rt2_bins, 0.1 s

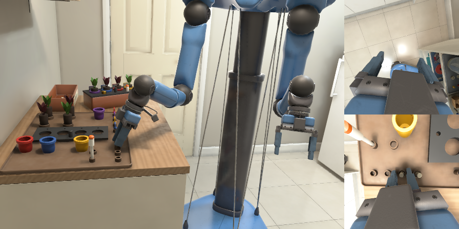R 551 -313 40, 30 -30 -91, -70 -71 0, 28. L 410 273 77, 37 7 -93, 17 -99 -1, 94. Base. Camera 1378 248 495, -87 -37 -33, -41 91 5

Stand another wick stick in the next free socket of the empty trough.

0 128 128 128 128 126 128 230 128 128 128 128 128 128 0 128 128 128
